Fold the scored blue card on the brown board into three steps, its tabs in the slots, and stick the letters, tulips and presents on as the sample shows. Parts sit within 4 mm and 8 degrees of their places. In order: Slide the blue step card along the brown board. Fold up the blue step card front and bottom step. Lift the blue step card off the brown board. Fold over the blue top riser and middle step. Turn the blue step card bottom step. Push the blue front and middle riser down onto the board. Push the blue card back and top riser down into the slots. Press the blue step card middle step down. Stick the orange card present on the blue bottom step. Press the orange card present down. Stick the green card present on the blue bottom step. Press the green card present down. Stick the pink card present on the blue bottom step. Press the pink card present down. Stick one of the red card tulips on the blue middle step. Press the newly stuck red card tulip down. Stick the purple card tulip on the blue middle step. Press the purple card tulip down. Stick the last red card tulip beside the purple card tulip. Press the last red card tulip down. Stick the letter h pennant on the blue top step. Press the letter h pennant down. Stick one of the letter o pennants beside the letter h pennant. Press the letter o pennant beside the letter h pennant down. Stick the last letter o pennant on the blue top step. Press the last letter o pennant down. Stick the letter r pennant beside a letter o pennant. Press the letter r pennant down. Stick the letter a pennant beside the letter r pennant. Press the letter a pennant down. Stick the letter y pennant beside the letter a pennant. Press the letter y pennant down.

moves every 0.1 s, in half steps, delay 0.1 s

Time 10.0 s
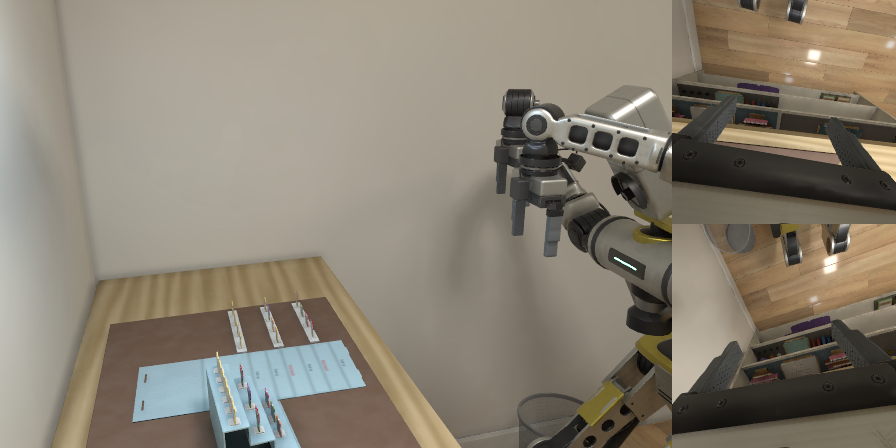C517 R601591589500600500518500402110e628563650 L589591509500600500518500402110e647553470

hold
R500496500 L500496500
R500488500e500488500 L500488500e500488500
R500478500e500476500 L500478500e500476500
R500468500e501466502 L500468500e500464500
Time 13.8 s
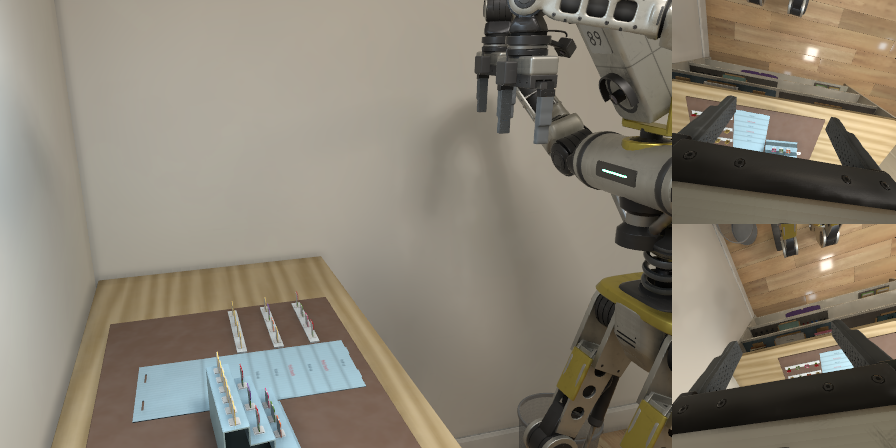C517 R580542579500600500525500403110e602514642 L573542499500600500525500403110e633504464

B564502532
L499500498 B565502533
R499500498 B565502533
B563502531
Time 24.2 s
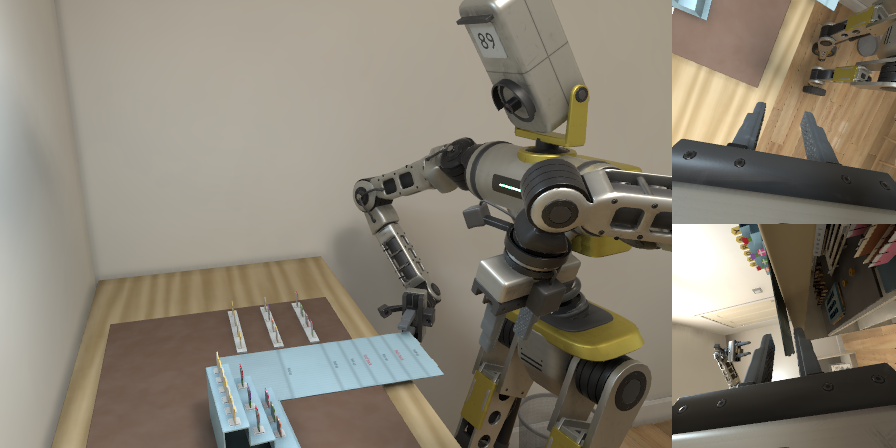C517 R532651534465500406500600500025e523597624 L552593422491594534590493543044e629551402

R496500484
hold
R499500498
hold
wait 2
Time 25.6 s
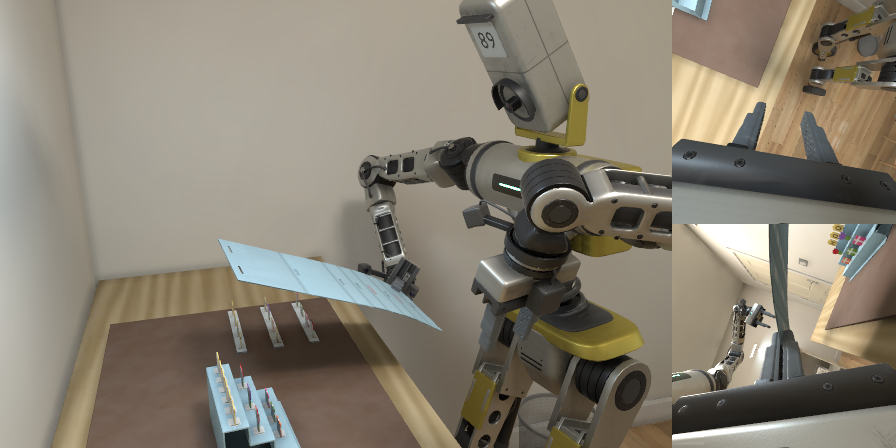C517 R527619531493474404439577484001e527581633 L552592422491594534590493543044e629551402

R475450491515466556500
R472454490519466556500
R472454490521468555500
R472456490523470554500
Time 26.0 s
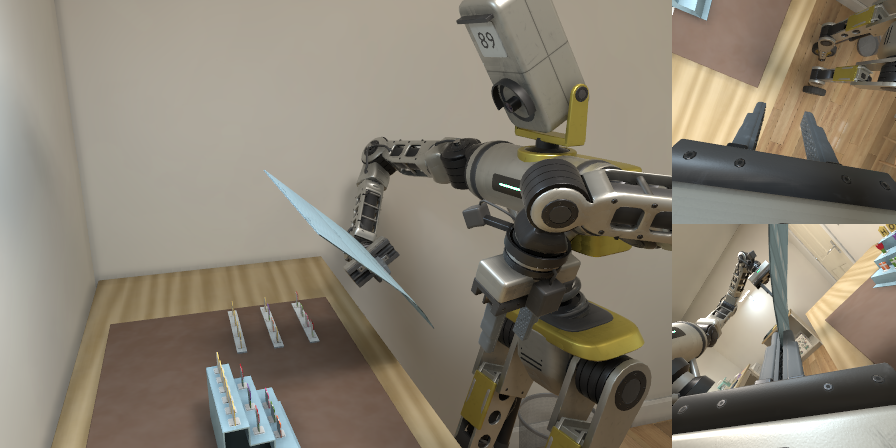C517 R521608528529495404416546472001e530573636 L552592422491594534590493543044e629551402

R471458489527474553500
R471460489532476553500
R471460489536480553500
R468458488540482551500
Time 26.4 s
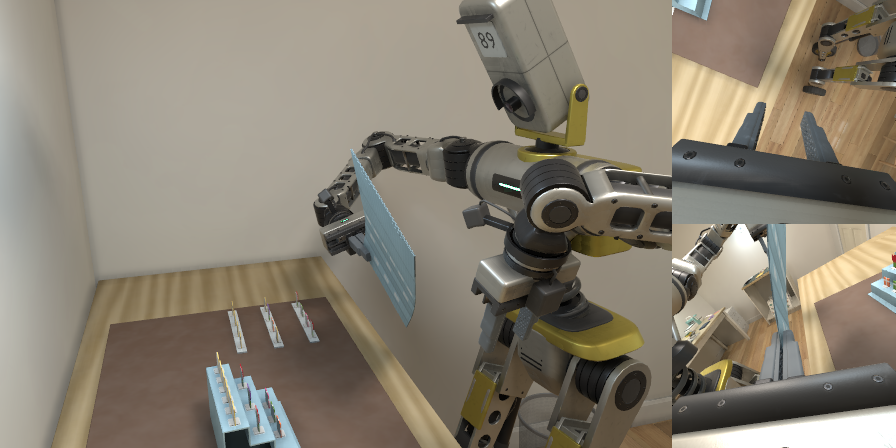C517 R515600526540527412409521465001e528569636 L552592422491594534590493543044e629551402

R467458486546484545500
R465458487551486538500e443458451 Le500502500
R464458488555488533500
R466456489558490530500
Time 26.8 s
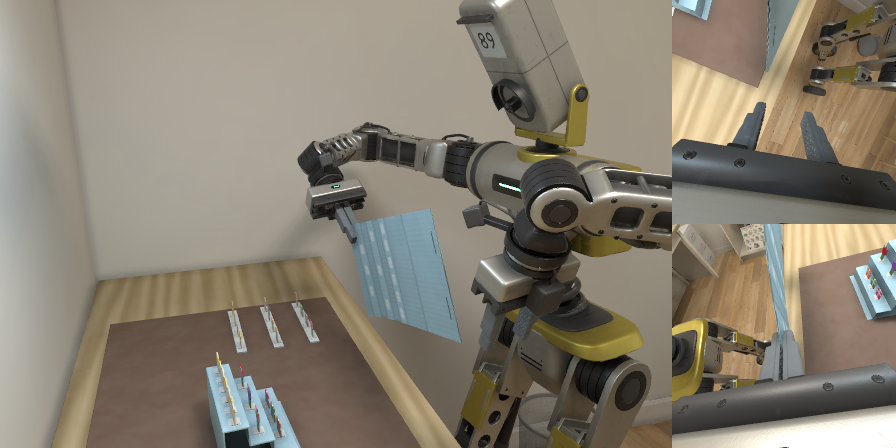C517 R508590523534567435409507459001e517560626 L552592422491594534590493543044e629551402

R471456489561492528500
R479460491557492525500
R488474495535494517500
hold
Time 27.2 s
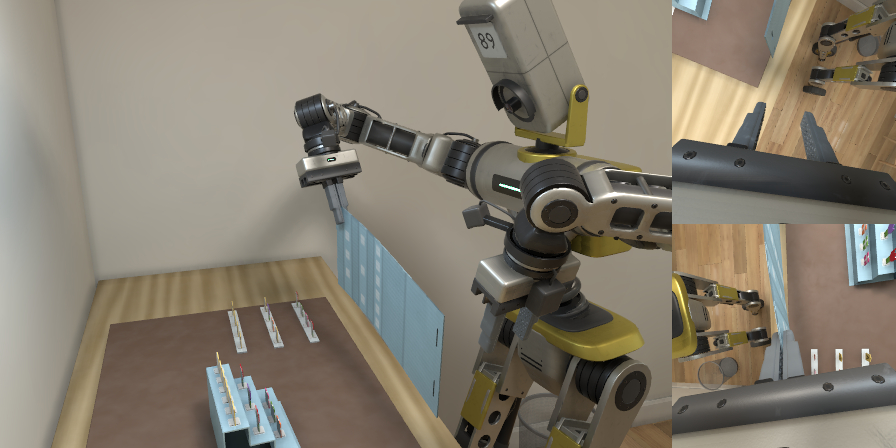C517 R503582521523592467410507457001e507547608 L552593421491594534590493543044e629551402

R501500502500500500500
hold
R502500499
hold
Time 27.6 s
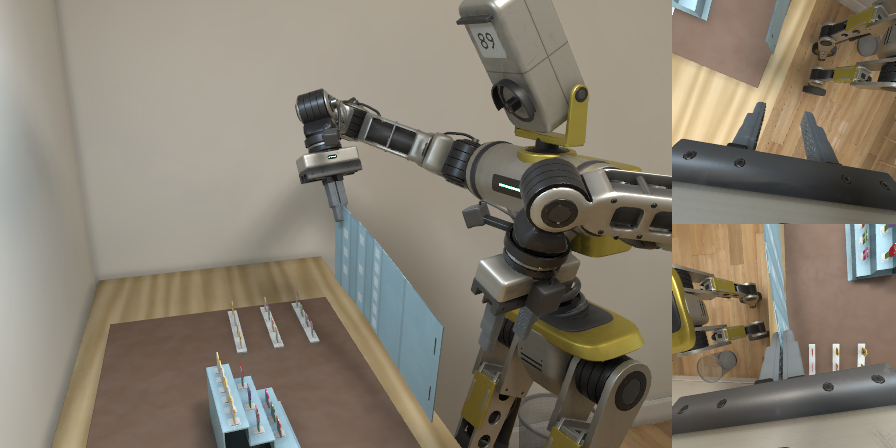C517 R503582522522592468410507457001e507547608 L552592422491594534590493543044e629551402

hold
R500502500
R500502500
hold
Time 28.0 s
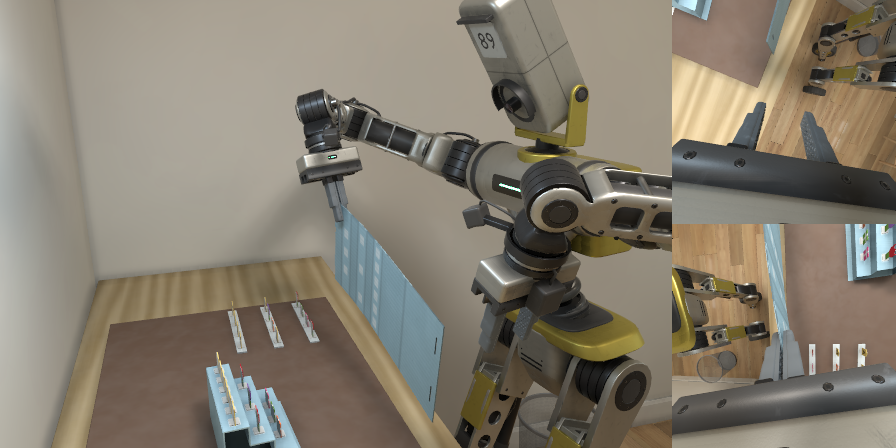C517 R503582522522592467410507457001e507547608 L552592422491594534590493543044e629551402

R501500502
hold
R500500500
L484500513498504501500
L456498536498510501500
L434500555499514503497
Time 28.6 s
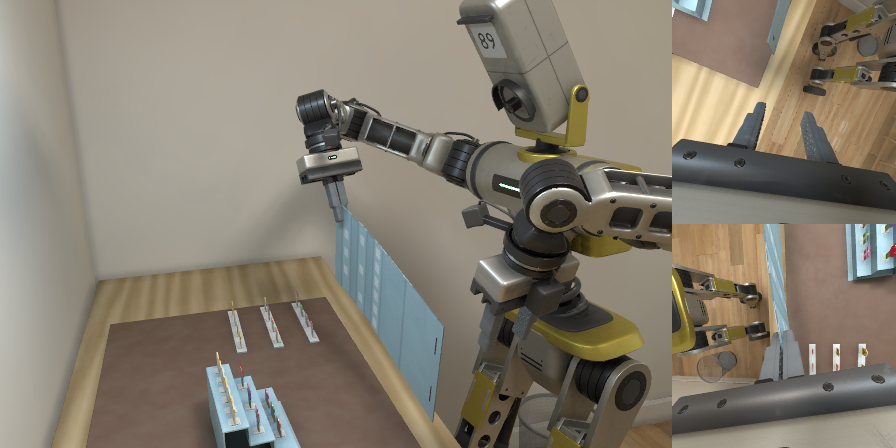C517 R503582522522592467410507457001e507547608 L548592425492594534591494540044e624549402

L431504561499514503500
L443520562499510503491
L456540561501508502500e445492508
L473544550501504502494e464496506
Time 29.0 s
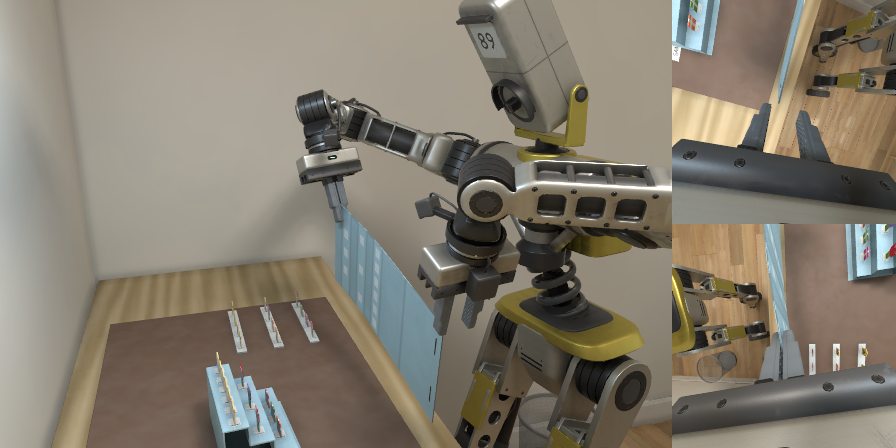C517 R503582522522592467410507457001e507547608 L535597438494594534595495532032e609544404

L489532525
L499516507501500502474
L500506500
hold
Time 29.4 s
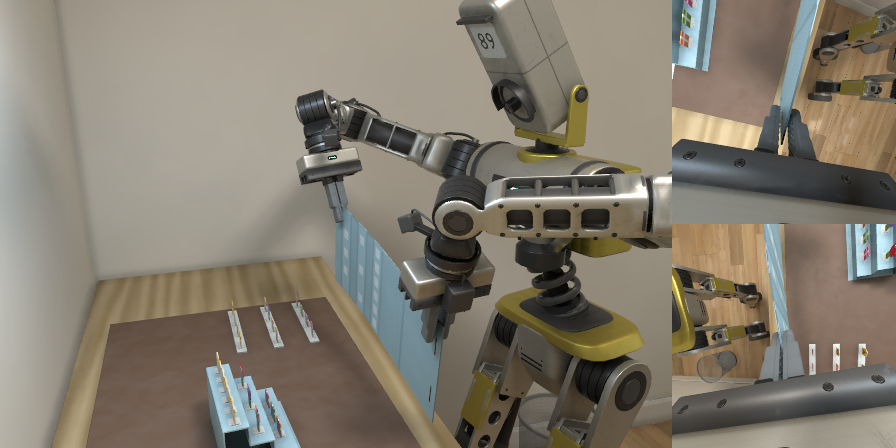C517 R503583522522592467410507457001e507547608 L534601442493594534595495532002e607545404

hold
hold
hold
R500500500500500500525
hold
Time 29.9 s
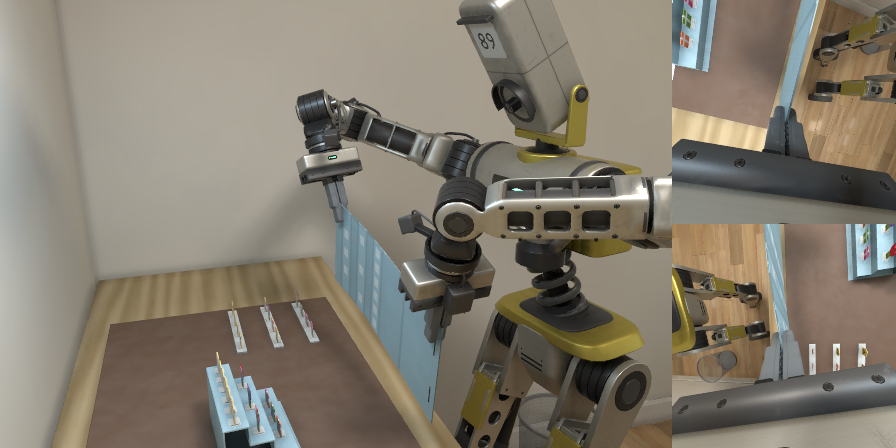C517 R503583522522592468410507457002e507547608 L534601442493594534595496532002e607545404

hold
hold
R492476514e508486507
R476434539
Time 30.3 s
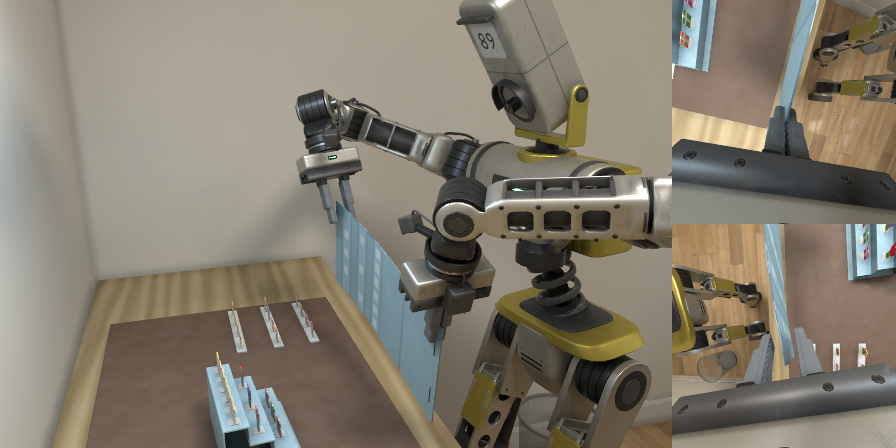C517 R503582522523592468410507457026e508546609 L534601442493594534595495532002e607545404

R462418555499518489500
R456438556497552470500
R455462546496574456500 L498504505508494502500
R461474529497580449500 L495510516521484504500
